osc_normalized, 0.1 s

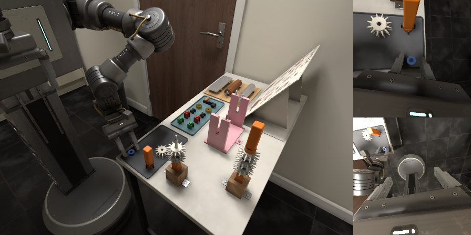R 372 -107 335, 0 0 -100, 0 -100 0, 110. L 449 70 26, 52 -16 -84, -30 -96 0, 40. Base. Camera 856 -218 562, -44 64 -63, 83 56 -1

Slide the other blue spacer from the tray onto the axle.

[0.000, 0.000, 0.000, 0.000, 0.000, 0.000, -1.00, 0.000, 0.000, 0.000, 0.000, 0.000, 0.000, 0.68, 0.000, 0.000, 0.000]
